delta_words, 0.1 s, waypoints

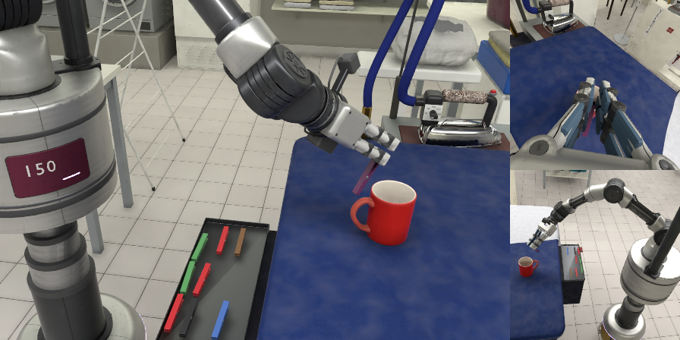R 208 371 712, 70 57 42, 51 0 -86, 10. Camera 1471, 1 51 86, 100 -1 0

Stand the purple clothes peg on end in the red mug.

R right 30 away 20 tipaway 6 tipright 11 close 9
